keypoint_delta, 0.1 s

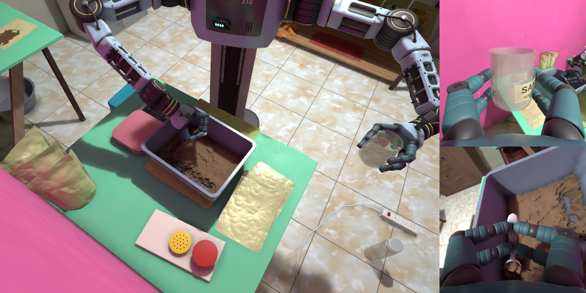R -15 732 524, 75 60 -29, -56 32 -77, 2, tips 19 -9 109, 19 9 109, -19 8 108, -19 -8 108. L 421 528 342, -89 3 -45, -46 0 89, 56, tips 19 35 131, 19 -37 131, -19 -39 131, -19 37 131. Base. Camera 828, 4 84 55, 100 -5 0

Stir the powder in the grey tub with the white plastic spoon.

R541505470512475486518472492t500502499i500497498m500497498r500503498 L500500499507500488494500514t500472493i500547481m500549480r500454481 B500500500
